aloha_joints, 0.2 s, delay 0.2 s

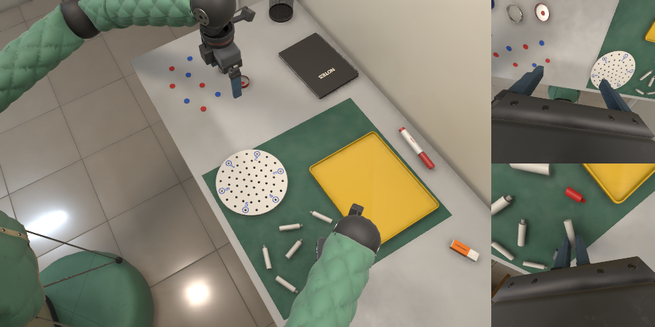R joints -50 134 35 94 117 -66 -25, 828 -416 33, 0 1 -100, 82 -58 0, 11. L joints 88 28 -64 91 90 -113 63, 815 66 203, -1 -3 -100, -1 -100 3, 106. Torso joints 507. Camera 597 -501 934, 18 41 -89, 87 -49 -6
[1.543, 0.481, -1.116, 1.594, 1.569, -1.978, 1.102, 0.97, -0.881, 2.346, 0.618, 1.634, 2.047, -1.154, -0.444, 0.10, 0.507]

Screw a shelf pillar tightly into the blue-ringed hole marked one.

[1.542, 0.551, -1.158, 1.645, 1.724, -1.770, 1.076, 0.66, -0.871, 2.321, 0.722, 1.731, 2.140, -1.089, -0.482, 0.00, 0.507]
